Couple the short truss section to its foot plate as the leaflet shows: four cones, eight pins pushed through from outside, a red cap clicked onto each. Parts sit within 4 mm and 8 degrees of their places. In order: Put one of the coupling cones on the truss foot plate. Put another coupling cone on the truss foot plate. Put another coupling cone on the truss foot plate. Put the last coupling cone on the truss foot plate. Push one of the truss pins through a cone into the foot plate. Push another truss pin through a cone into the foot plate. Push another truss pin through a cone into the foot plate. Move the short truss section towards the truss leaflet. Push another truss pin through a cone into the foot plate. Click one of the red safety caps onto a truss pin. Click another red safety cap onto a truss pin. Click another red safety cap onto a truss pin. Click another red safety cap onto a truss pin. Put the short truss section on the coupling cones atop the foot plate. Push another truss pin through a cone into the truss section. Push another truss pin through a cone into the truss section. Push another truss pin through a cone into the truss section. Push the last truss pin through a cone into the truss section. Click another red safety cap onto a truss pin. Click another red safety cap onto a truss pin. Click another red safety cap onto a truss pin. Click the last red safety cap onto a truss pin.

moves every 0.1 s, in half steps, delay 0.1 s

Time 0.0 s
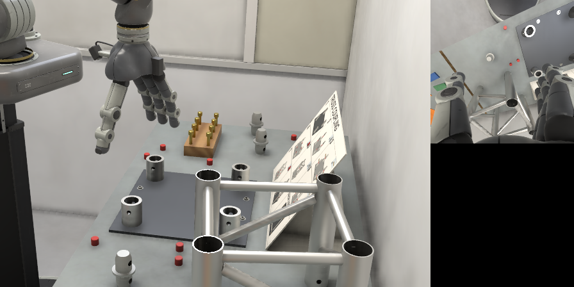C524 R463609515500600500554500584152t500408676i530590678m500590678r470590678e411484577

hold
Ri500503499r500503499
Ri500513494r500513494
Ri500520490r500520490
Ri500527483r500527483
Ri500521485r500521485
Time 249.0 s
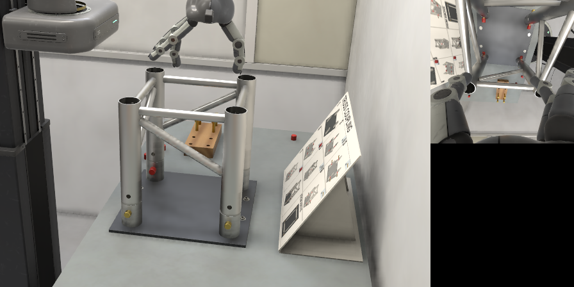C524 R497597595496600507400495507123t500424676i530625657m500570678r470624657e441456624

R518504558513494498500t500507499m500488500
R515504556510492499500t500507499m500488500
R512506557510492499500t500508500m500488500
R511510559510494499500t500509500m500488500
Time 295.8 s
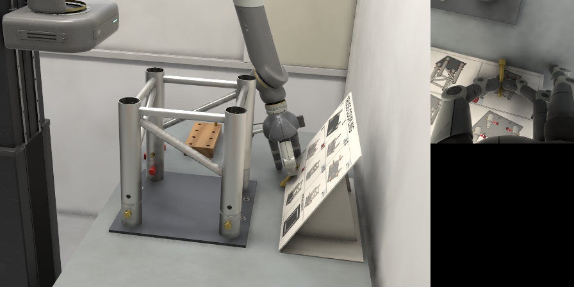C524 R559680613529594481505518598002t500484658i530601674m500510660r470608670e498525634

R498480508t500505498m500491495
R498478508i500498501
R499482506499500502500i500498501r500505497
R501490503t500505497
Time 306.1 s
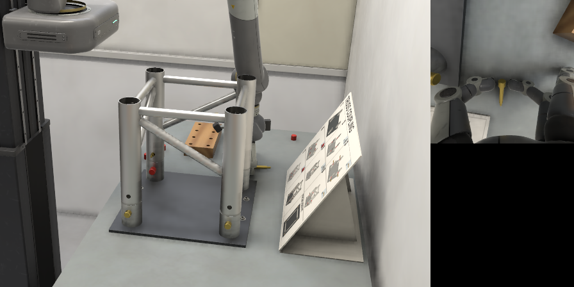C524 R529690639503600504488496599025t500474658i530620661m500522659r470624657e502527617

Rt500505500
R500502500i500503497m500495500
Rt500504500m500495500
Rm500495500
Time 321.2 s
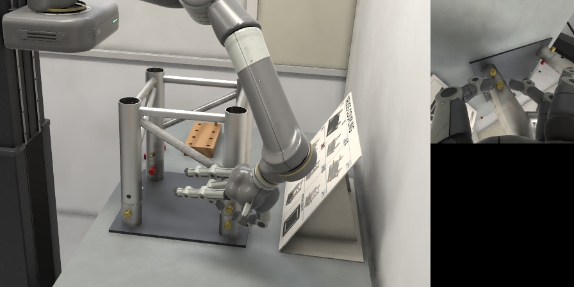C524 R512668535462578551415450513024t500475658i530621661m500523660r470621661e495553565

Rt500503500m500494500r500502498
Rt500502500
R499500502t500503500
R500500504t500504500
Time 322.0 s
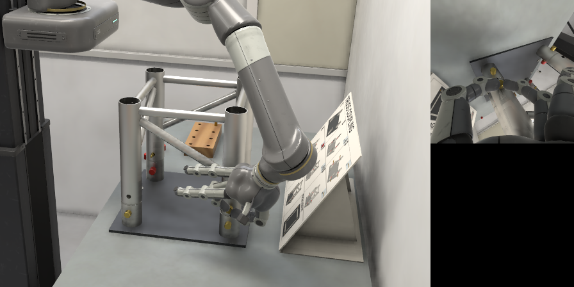C524 R512668536462578550414450513005t500484658i530621661m500512659r470625657e495552565

R501500507i500505496
Ri500503497r500501499
Ri500505496
hold
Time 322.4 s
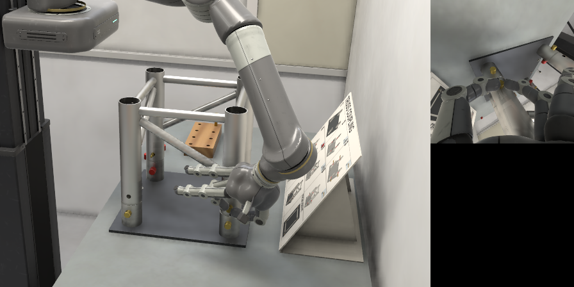C524 R512668537462578550414450513006t500485658i530621660m500513660r470623658e496552566

R500500500
R495496484i500501499
R492494468
R494496474
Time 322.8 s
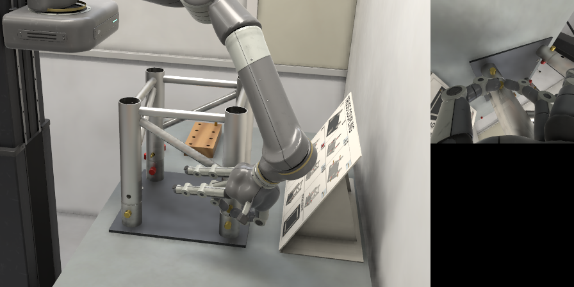C524 R512667534462578550415450513005t500485658i530625657m500513660r470623658e495552565

hold
hold
hold
hold
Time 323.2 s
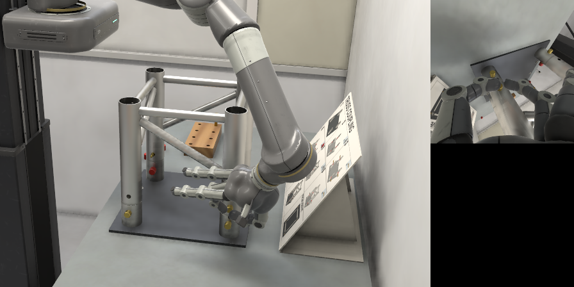C524 R511667532462578550414450513005t500485658i530625657m500513660r470623658e494553563

Rt500491509m500509508
Rt500470519m500532519
Rt500441520m500553519
Rt500438511m500560510
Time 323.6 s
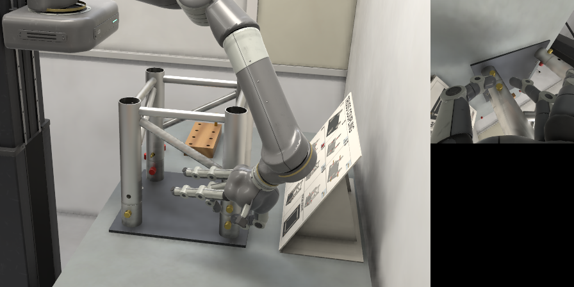C524 R511667532462578550414450513042t500468672i530625657m500533675r470623658e494553563

Rt500451500m500541500
Rt500473495m500526496
Rt500488496
Rt500494498
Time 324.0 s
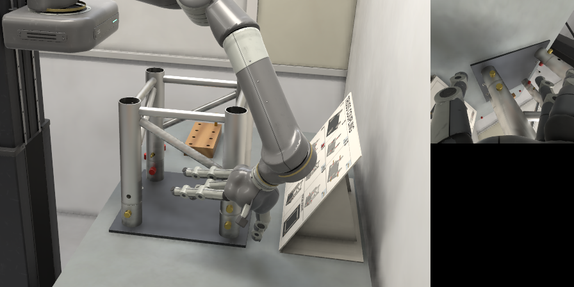C524 R511667532462578550414450513152t500411677i530625657m500587679r470623658e494553563

R501496498500498500500t500501499m500497499
R504476497499496497500t500510500m500488500
R508452498498492495500t500511500m500489500
R513424498498486492500t500511499m500489499
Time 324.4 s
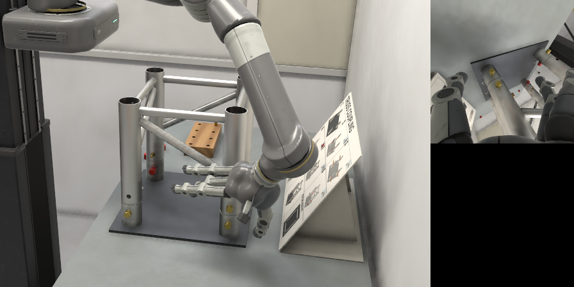C524 R512663532463578549413451512143t500415677i530625657m500581679r470623658e494551563

R514404499499482490500t500508499m500489499
R516392500499482490500t500507500m500489500
R514392499499482490500t500506500m500488500
R513392501497482489500t500507500m500487500
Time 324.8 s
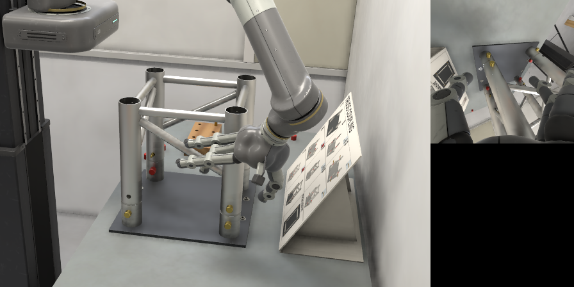C524 R515642531463582543409459501119t500425676i530625657m500568678r470623658e496532569

R514392503499480490500t500507499m500488500
R513392505498480492500t500508499m500488500
R514396508498482492500t500508499m500488500
R514402524500482491500t500509500m500488500
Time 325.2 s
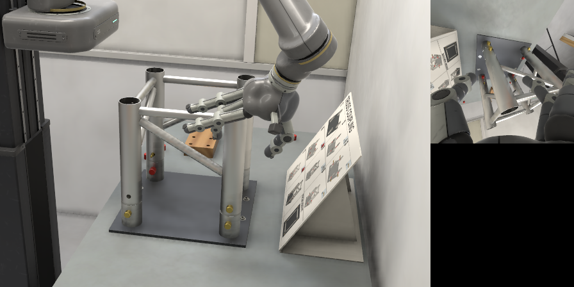C524 R518618532465587536406467489096t500434676i530625657m500553678r470623658e494512577

R516414545503482495500t500510500m500488500
R514436569504484497500t500510500m500488500
R514462587505486498500t500510500m500488500
R508480598507486499500t500510500m500488500
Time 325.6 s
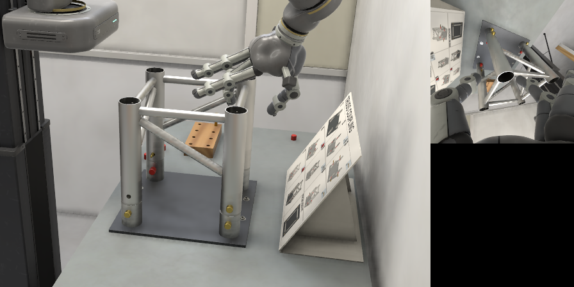C524 R521602544465588533407472476071t500444676i530625657m500538678r470623658e489497587

R504490605506484501500t500512500m500489500
R500494607506484501500t500512500m500495500
R499494609507486499500t500512500m500496500
R498492606507486499500t500512500
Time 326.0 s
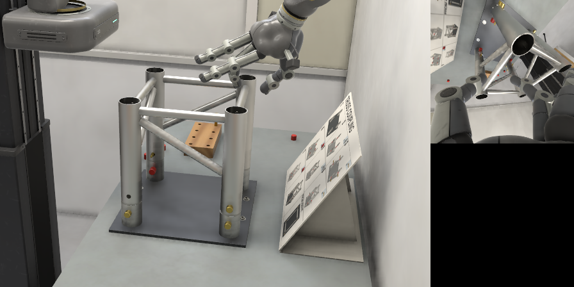C524 R522599567462587532410474464047t500457676i530625657m500527678r470623658e486489600

R497492605506486501500t500512500
R498494606506486501500t500501500m500498500
R498496606506486501500t500506498i500497503m500489496r500499500
R497500605504486500500t500503500i500499500m500501500r500501498
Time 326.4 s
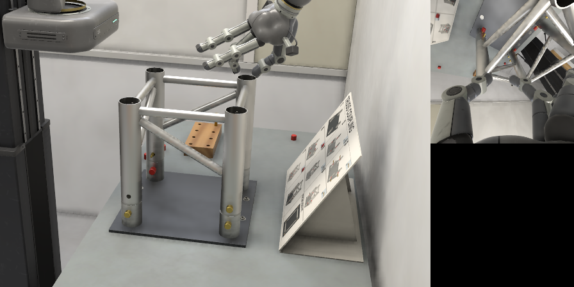C524 R521598591459585532415476454035t500466676i530625657m500524678r470623658e482483612

R496504607504486500500t500504500m500503501
R496512607504486500500t500503501i500501499
R493522604504486500500t500503499i500503497m500494498r500505496
R494530602504486500500t500510497i500500499m500483494r500501499
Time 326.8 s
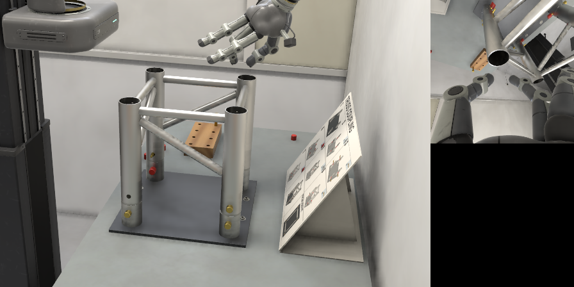C524 R520600614455584529420477444031t500471676i530621661m500525678r470619662e478481622

R493534599504486500500t500501500i500505496m500502500r500503497
R493540599504486500500i500503497r500505496
R493546596504486500500t500497502i500506494r500505496
R491554591505484498500
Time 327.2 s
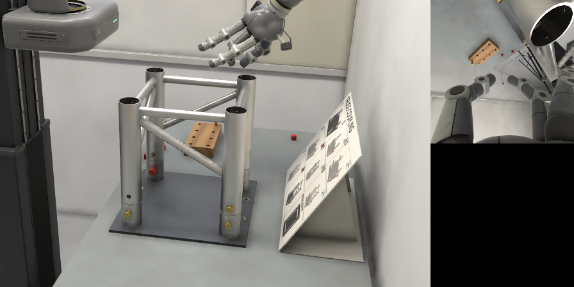C524 R519607634452583527426478436024t500474675i530620661m500521677r470619662e479485632

R489560586505484498500i500503497r500504497
R489564583505484496500m500501501
R487566582505484496500i500503497
R488566580506484497500i500503497
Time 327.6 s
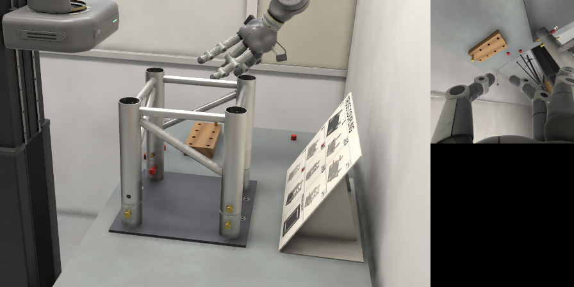C524 R516620653449583523435481426030t500472676i530618663m500525678r470624658e481494642

R486568579507486495500
R485568581507486495500
R485566581506484494500
R483566580506484494500i500506495
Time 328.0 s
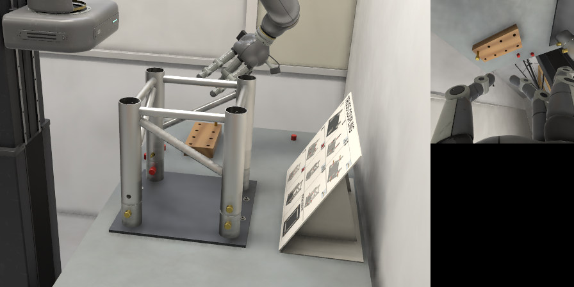C524 R513637674448583520446486417030t500472676i530615665m500526678r470624658e483505651

R483568580507486495500
R483568580508486493500
R484566575507486492500i500505496
R484562562506490494500i500505496
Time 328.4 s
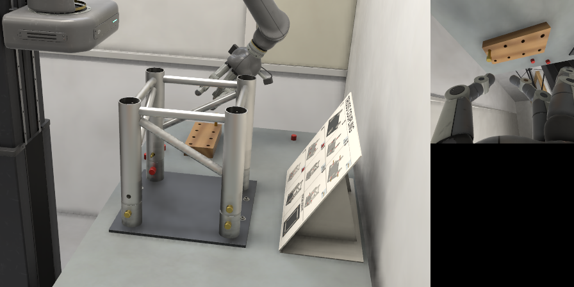C524 R509652692448584518456492410030t500472676i530618663m500526678r470624658e483518660

R490556543505494496500i500505496
R496542520i500504496
R500526504502500496500
R501512498
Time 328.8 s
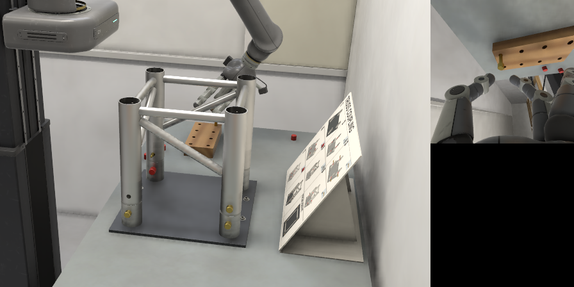C524 R507663700449584517460495408030t500472676i530623658m500526678r470624658e482529665

hold
R501500498500500500500
hold
hold
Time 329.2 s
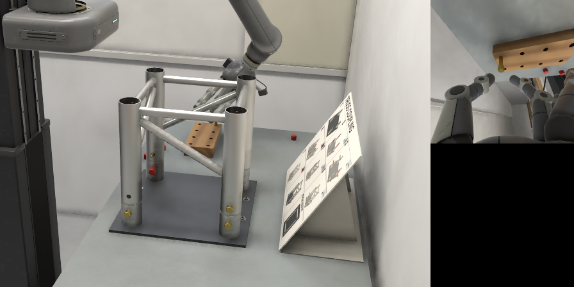C524 R507664700450585518460496408030t500472676i530624657m500526678r470624658e482530665

R503510499
R503520499
R502524501
R502524501t500504500m500495500
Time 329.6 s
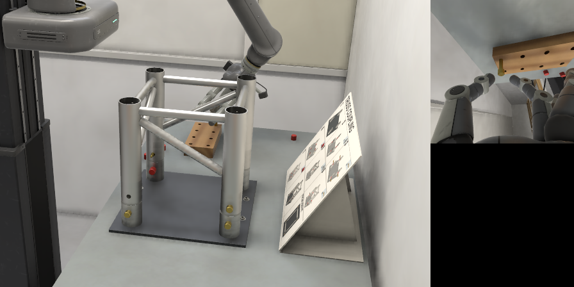C524 R507667700450585518460496408030t500472676i530624657m500526678r470624658e483532665

R500520500t500512500m500488500
R500514500t500507498i500498502m500489497r500499500
Rt500502500i500501500m500497500r500501499
Rt500502499m500497499
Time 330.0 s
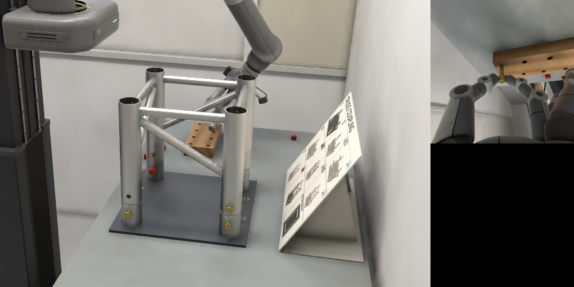C524 R508671700450585518460496408014t500480675i530624658m500516677r470621660e483537665

Rt500513496i500496503m500482493r500501499
Rt500523490i500493506m500466483r500497502
Rt500528486i500492507m500460476r500493506
Rt500526487i500494505m500462478r500493505
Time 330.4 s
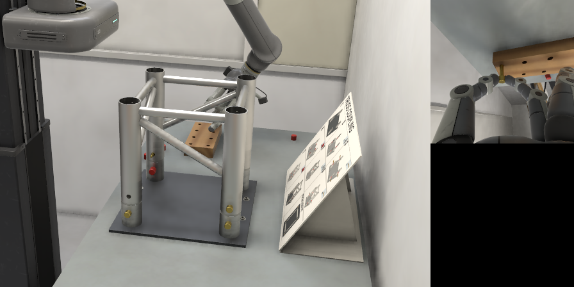C524 R508671700450585518460496408009t500482675i530617664m500514677r470617664e484536665

Rt500524488i500495504m500464479r500495504
Rt500523489i500495504m500464480r500496503
Ri500496503m500465481r500494504
R498488499t500522490r500497502
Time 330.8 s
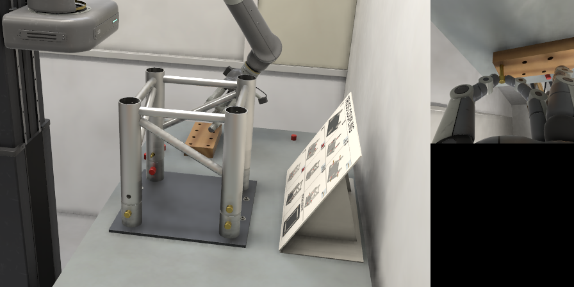C524 R507671700450585518460496408009t500482675i530610669m500514677r470611668e483536665

R498476499m500466481
R500462500r500498501
R501452498
R503448499
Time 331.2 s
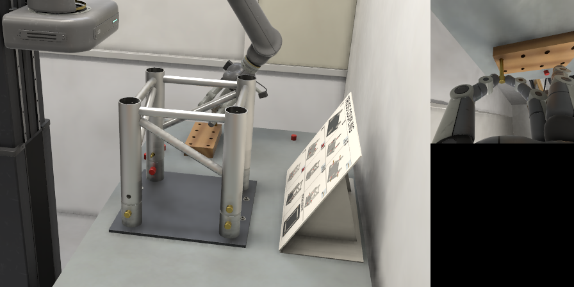C524 R507665700450585518460496408009t500482675i530609670m500514677r470606671e483532665

R505450491500498500500i500499500m500466482r500497502
R522464464505492496500
R541478434508486493500
R553484415512482491500i500495503
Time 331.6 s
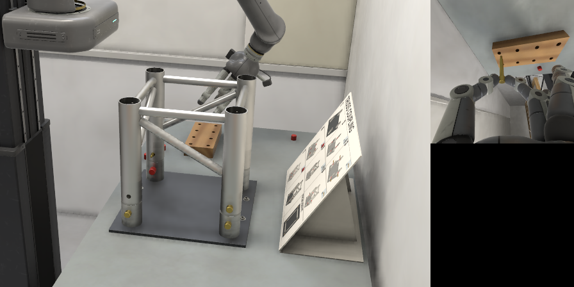C524 R510656697451586518463498407009t500482675i530607671m500514677r470604673e482523662

R555486412515482490500i500493504r500501499
R554486411515482490500
R555488409513482489500
R555486409513482489500i500497501m500467482r500498501
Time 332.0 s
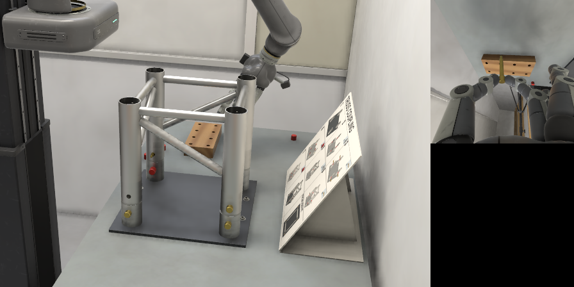C524 R523653675456587521478512403009t500482675i530601674m500514677r470604673e489518650

R553486408513482489500
R552486410514482487500i500497501r500496502
R550486409515482485500i500496501
R544486403512484486500
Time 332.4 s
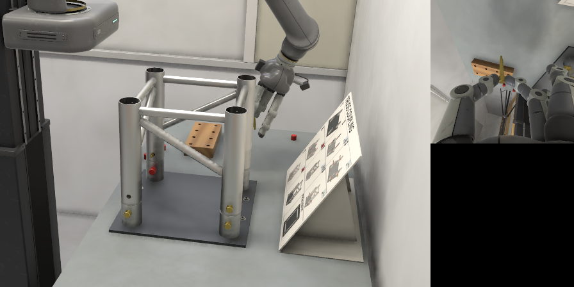C524 R534650657460589524491522403009t500482675i530598675m500514677r470602674e495516635

R538486402511486488500i500498501m500466482r500497501
R528486399513486489500
R518488396513488489500
R508488395513490489500r500497501
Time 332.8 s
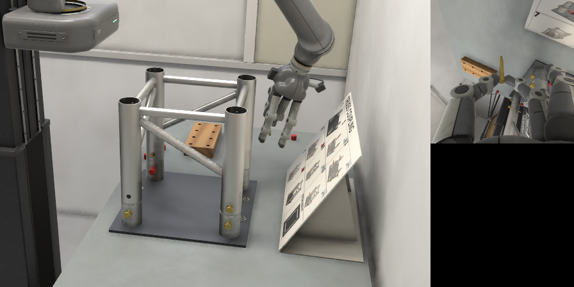C524 R543647633467590529507533406009t500482675i530595676m500514677r470597675e498514619

R499488394512490491500
R494488394512490491500
R492488395512490491500
R491488392512492491500
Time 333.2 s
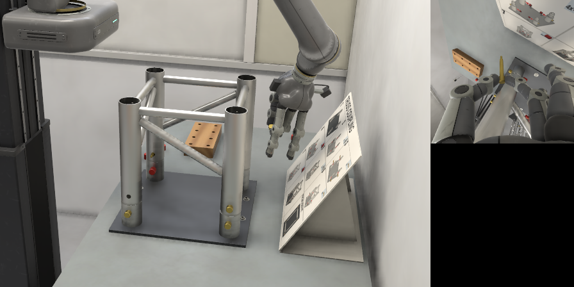C524 R543645610471589536517541411009t500482675i530594676m500514677r470595676e498511602

R490486394512492491500
R488488393511492488500
R487488395511492488500
R485486394511492488500
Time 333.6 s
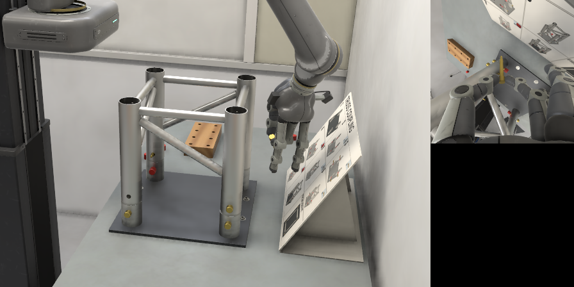C524 R541642586476588542527547416009t500482675i530594676m500514677r470595676e495509584

R485486394509492487500
R483488395510492485500
R482488396510492485500
R483490395509492484500
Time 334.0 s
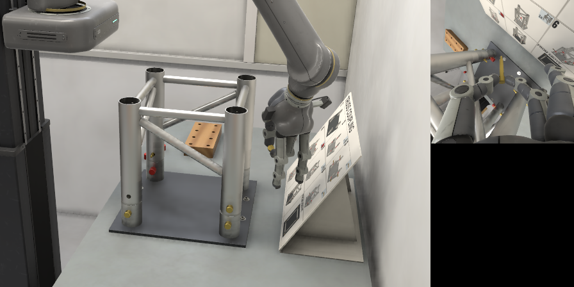C524 R538639563483586548538551422009t500482675i530594676m500514677r470595676e489510567

R484496396508492482500
R478502399509492480500
R469506403511490481500
R452514409510488478500
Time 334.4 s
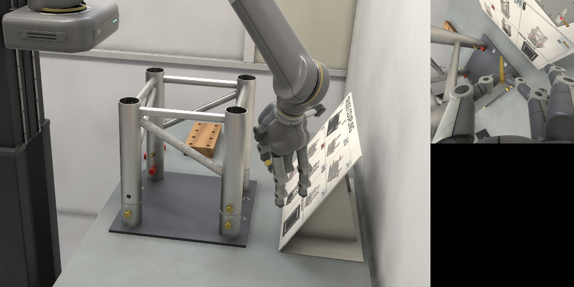C524 R533638540492584553550550429009t500482675i530594676m500514677r470595676e482514551

R436520421511488476500
R422522430511488476500
R416522438512486475500
R410524453512484475500
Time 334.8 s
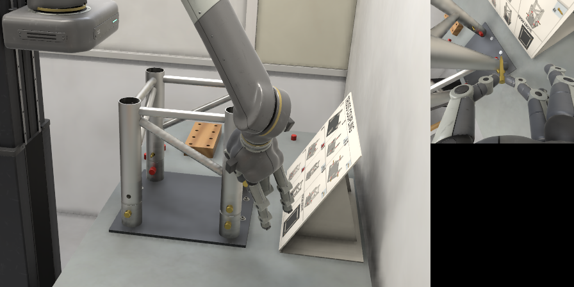C524 R521642524500581559563546438009t500482675i530594676m500514677r470595676e470520536

R404526468513484475500
R400524479514484474500
R397526489514482474500
R395526495514482474500
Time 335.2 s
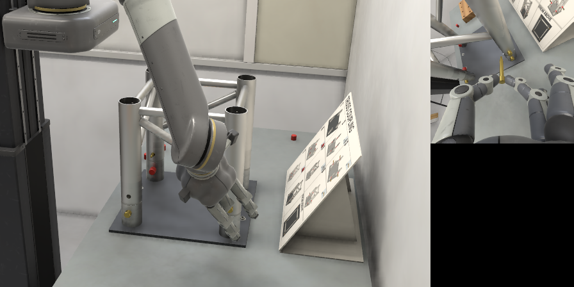C524 R497648516508573568581535453009t500482675i530594676m500514677r470595676e454524523

R396526498514482474500
R395524499513482473500
R396524502510484474500
R395524504510484474500
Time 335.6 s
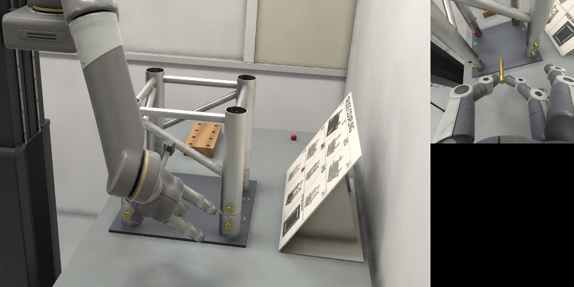C524 R477653516512564576591523466009t500482675i530594676m500514677r470595676e437530514

R400524504510484474500
R409526507511486476500
R426528514508488482500
R458534527504492489500
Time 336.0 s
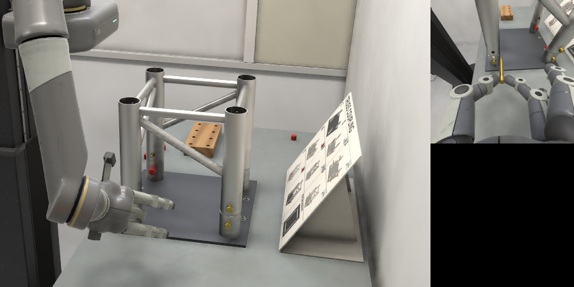C524 R453659517516554582598503479009t500482675i530594676m500514677r470595676e421537509

R486538538
R501532539
R506522535
R504510525
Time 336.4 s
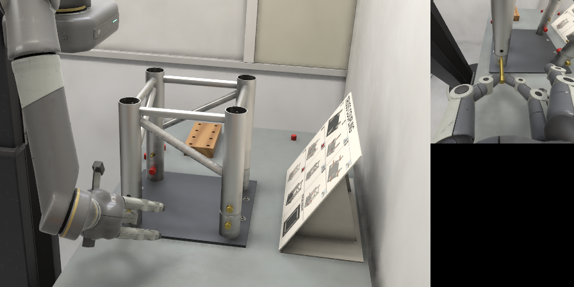C524 R450666525516553584598500481009t500482675i530594676m500514677r470595676e418542509

R502502517
R502500508
Rt500521491m500467482
hold
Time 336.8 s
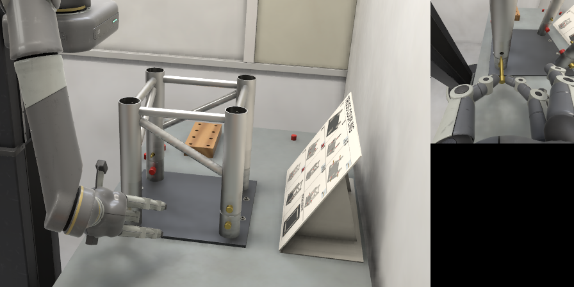C524 R451667528516553583598501481009t500482675i530594676m500514677r470595676e418542509

hold
hold
R501498503501500498500m500468483
R501496507503502499500t500520491
R501496510504502500500
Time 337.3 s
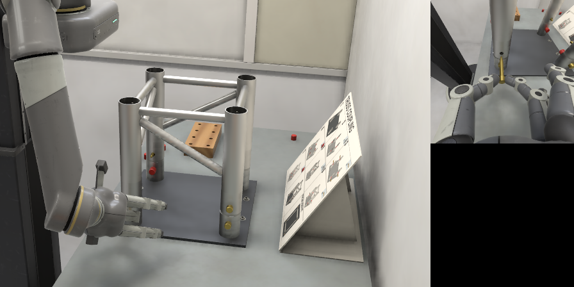C524 R451667528516553583598500481009t500482675i530594676m500514677r470595676e418542509

R501498510
R501500510503500499500
R501498510
R501498510
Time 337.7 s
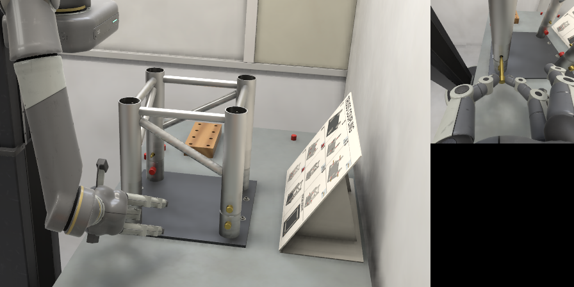C524 R451667531517551585598500480009t500482675i530594676m500514677r470595676e418542509

R503500511
R503500511
R501500510
R500500512
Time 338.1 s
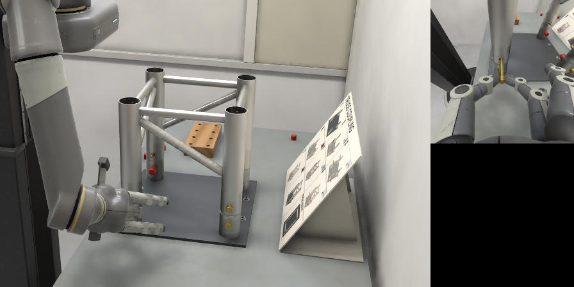C524 R452667533517550585598500480009t500482675i530594676m500514677r470595676e418542509

R500500512
R501498510
R503498511
R502500508
